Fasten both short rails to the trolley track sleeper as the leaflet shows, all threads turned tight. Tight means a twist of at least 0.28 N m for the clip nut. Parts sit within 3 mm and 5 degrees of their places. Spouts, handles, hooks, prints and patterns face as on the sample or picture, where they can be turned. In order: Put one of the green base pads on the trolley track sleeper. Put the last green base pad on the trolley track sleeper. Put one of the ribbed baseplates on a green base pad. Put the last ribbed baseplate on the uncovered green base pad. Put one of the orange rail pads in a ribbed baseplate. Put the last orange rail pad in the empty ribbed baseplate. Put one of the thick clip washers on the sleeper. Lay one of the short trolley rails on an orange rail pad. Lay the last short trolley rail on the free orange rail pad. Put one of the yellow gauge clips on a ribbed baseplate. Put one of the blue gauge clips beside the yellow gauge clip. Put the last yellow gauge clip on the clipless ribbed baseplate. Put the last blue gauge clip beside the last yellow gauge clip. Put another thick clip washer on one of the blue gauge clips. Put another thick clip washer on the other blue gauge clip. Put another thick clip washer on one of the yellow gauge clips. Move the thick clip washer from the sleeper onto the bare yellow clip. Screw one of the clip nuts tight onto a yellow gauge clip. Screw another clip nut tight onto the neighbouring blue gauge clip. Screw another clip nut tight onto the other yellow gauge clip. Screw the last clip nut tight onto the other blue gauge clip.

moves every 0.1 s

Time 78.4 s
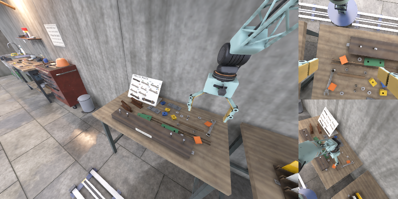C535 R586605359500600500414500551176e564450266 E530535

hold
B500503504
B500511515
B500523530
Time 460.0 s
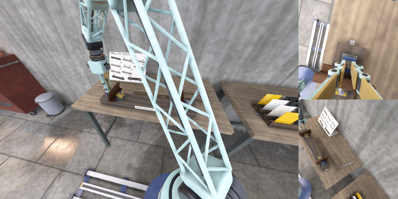C541 R419616414500600500517500598018e483472335 E480542

R500500500500537500500
R499500500500529500500
R499500500500520500500
R499500500500512500510
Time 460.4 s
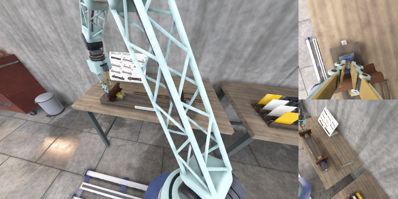C541 R419616414500600500558500581018e483472335 E480542

R500500500500507500505
hold
R500500500
hold
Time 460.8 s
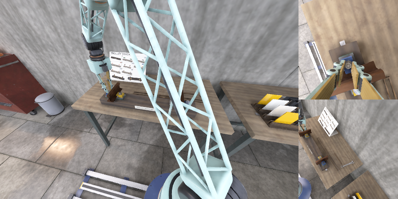C541 R419616414500600500563500578023e483472335 E480542

hold
R500498500500485500500
R500496500500470500500
R500496500500462500500
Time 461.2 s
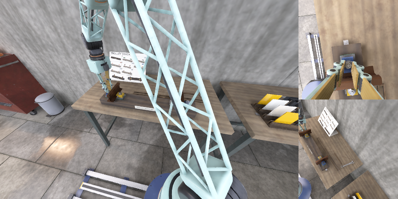C541 R419615414500600500539500592023e483471335 E480542

R500498500500460500500
R500500500500459500500
R500500500500458500500
R500500500500458500500
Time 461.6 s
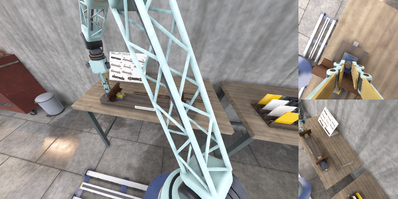C541 R419615414500600500480500598023e483471334 E480542

R500500500500459500500
R500500500500459500500
R500500500500459500500
R500500500500459500500
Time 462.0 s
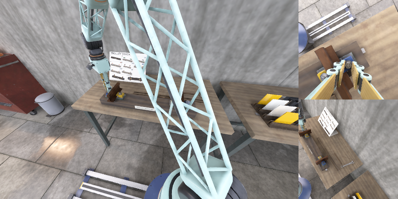C541 R419615414500600500428500569023e483471334 E480542

R500500500500459500500
R500500500500458500500
R500500500500458500500
R500500500500459500500
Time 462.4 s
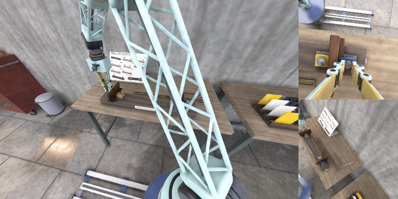C541 R419615414500600500401500515023e483471334 E480542

R500500500500459500500
R500500500500459500500
R500500500500459500500
R500500500500459500500
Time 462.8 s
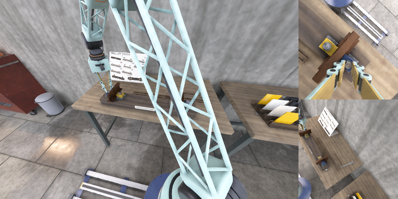C541 R419615414500600500410500456023e483471334 E480542

R500500500500459500500
R500500500500459499500
R500500500500458499500
R500500500500458500500
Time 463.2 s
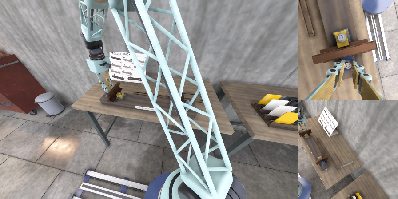C541 R419615414500600500452500412023e483471334 E480542

R500500500500459500500
R500500500500459500500
R499500500500459500500
R500500500500459500500
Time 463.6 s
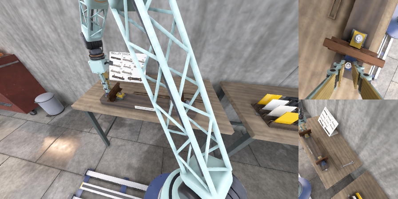C541 R419615414500600500510500401023e483471334 E480542

R500500500500459500500
R500500500500459500500
R500500500500458500500
R500500500500458500500
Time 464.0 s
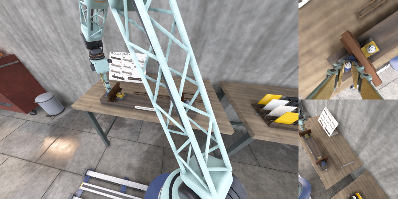C541 R419615414500600500566500425023e483471334 E480542

R500501500500459500500
R500501500500459500500
R500502500500464500500
R500503500500472500500
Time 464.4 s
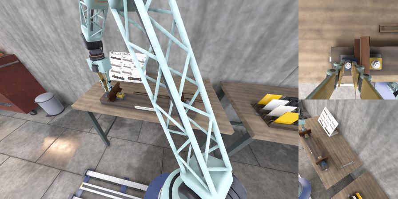C541 R419615414500600500596500470023e483471335 E480542

R500503500500481500500
R500502500500488500485
R501501500500494500500
hold
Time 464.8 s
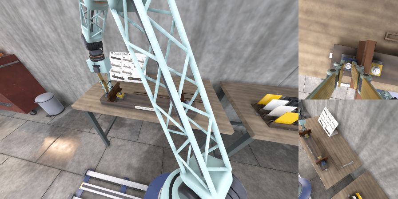C541 R419616414500600500599500486019e483472335 E480542

hold
hold
hold
hold
R500500500500509500500
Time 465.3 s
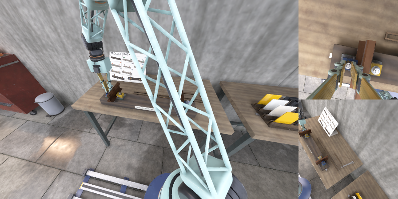C541 R419616414500600500599500486018e483472335 E480542

R500500500500524500500
R500500500500536500500
R500500500500541500500
R500500500500542500500
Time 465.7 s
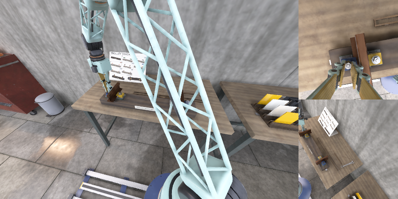C541 R419616414500600500583500443018e483472335 E480542

R500500500500542500500
R500500500500542500500
R500501500500542500500
R500501500500542500500
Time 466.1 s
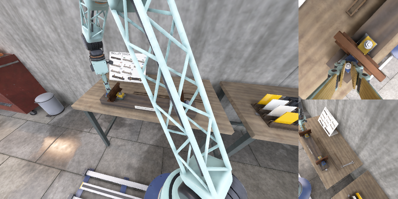C541 R419616414500600500534500406018e483472335 E480542

R500500500500543500500
R500500500500543500500
R500500500500542500500
R500500500500542500500
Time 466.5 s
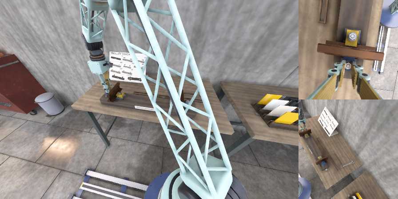C541 R419616414500600500473500404018e483472335 E480542

R500500500500542500500
R500500500500542500500
R500500500500542500500
R500500500500542500500
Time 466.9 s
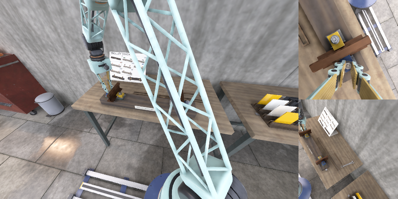C541 R419616414500600500422500437018e483472335 E480542

R500500500500542500500
R500500500500542500500
R500500500500543500500
R500500500500543500500
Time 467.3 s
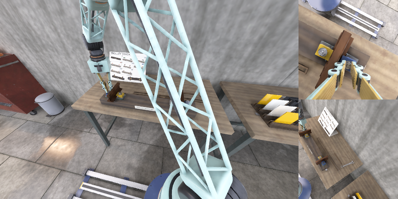C541 R419616414500600500400500495018e483472335 E480542

R500500500500542500500
R500500500500542500500
R500501500500542500500
R500501500500542500500
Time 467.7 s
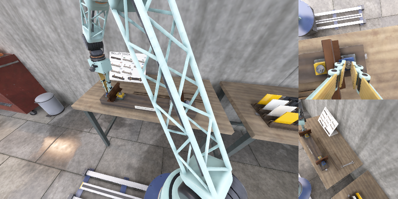C541 R419617414500600500416500554018e483472335 E480542

R500500500500542500500
R500500500500542500500
R500500500500540500500
R500500500500536500500
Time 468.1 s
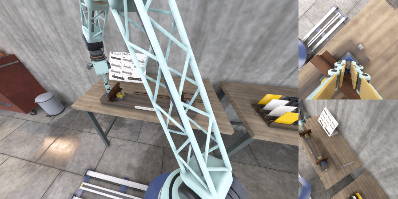C541 R419617414500600500462500592018e483472335 E480542

R500500500500530500500
R499500500500525500500
R499500500500520500500
R500500500500515500500
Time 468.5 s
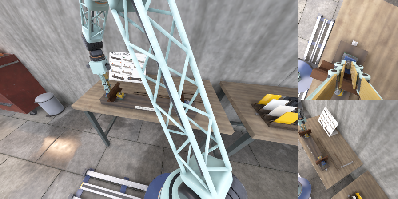C541 R419617414500600500498500600018e483472335 E480542

R500500500500512500500
R500500500500509500500
R500500500500506500500
hold
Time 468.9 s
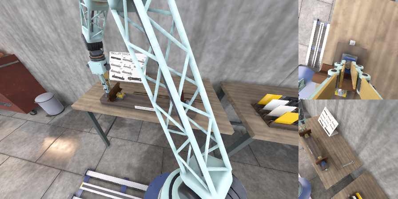C541 R419617414500600500509500600018e483472335 E480542

hold
R500500500500502500510
R500500500500502500504
hold
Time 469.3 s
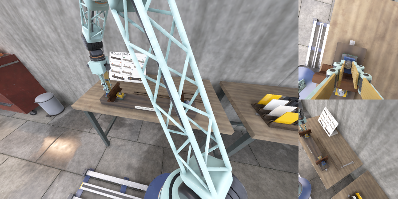C541 R419617414500600500510500600024e483472335 E480542

hold
hold
hold
R500495500
R500489500
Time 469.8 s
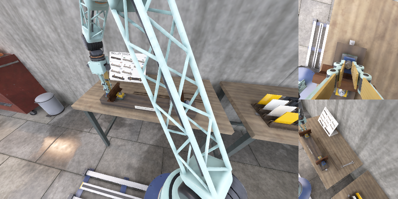C542 R419616414500600500511500599023e483471335 E480542

R501478500500499500500
R503469501500496500537
R509461501500491500500
R514460502499486500500
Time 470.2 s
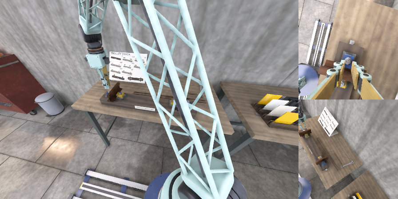C541 R420606414500600501507499600023e487467331 E480542

R522464504499479500500
R528469505499474499500
R530472505500472499500
R526475505500474499500
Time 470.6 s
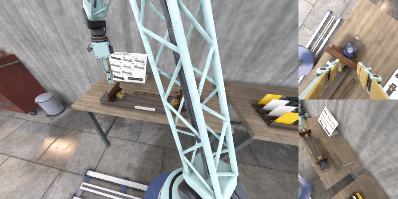C541 R431590416499600500470499595060e496462326 E480542

R522480504500479499500
R517485504499483499500
R512490502499489499500
R508494502500493499500
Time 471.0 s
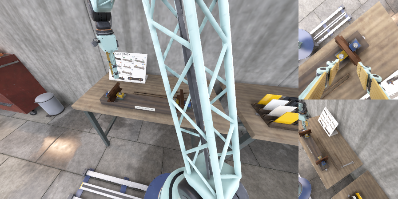C542 R438583417499600500446500584060e501459324 E480542

R503497500
hold
hold
hold
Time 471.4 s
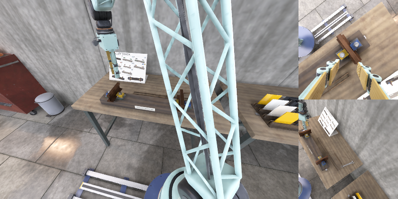C541 R439582417500600500444500583060e501459324 E480542

hold
hold
hold
hold
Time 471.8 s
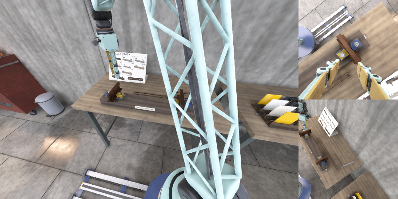C541 R439582417500600500444500583060e501459324 E480542

hold
hold
hold
hold
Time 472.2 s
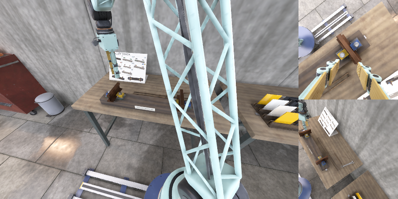C541 R439582417500600500444500583060e501459324 E480542

done
